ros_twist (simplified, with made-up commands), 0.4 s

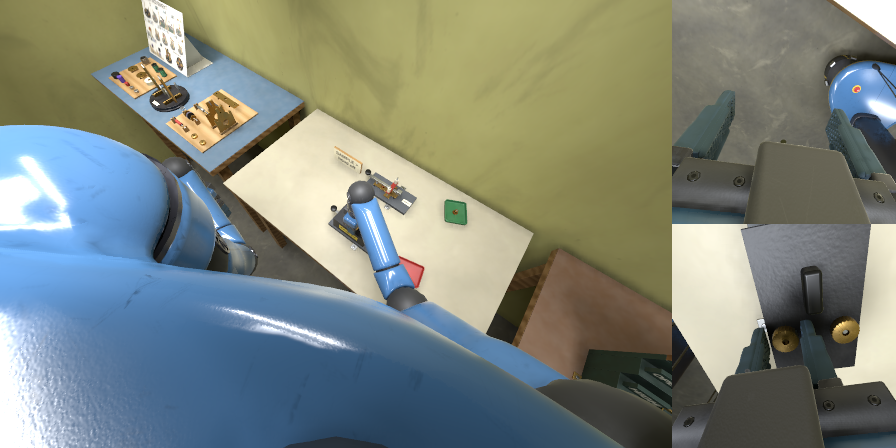R 438 89 97, 0 0 -100, 96 -28 0, 34. L 300 596 123, 0 0 -100, 0 -100 0, 94. Base. Camera 87 23 855, 40 16 -90, 38 -93 0

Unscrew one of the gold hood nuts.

right_twist: {linear: {x: 0.001, y: -0.001, z: 0.000}, angular: {x: 0.00, y: -0.02, z: -2.09}}
right_gripper: {position: 0.034}
left_twist: {linear: {x: 0.000, y: 0.000, z: 0.000}, angular: {x: 0.00, y: 0.00, z: 0.00}}
left_gripper: {position: 0.094}
cmd_vel: {linear: {x: 0.000, y: 0.000}, angular: {z: 0.000}}
